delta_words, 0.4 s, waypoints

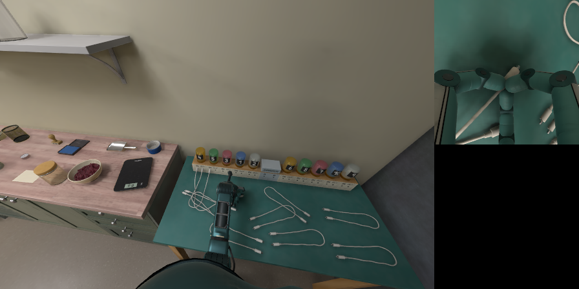R 122 785 414, 57 81 14, 60 -29 -74, 3, tips 0 -11 136, 6 4 134, -10 6 135. Base. Head -23 43. Camera 800, 0 68 73, 100 0 0

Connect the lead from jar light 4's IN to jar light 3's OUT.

R up 33 near 1 tipaway 0 close 3t500506497i495497497m508496496 B500500500 E501500
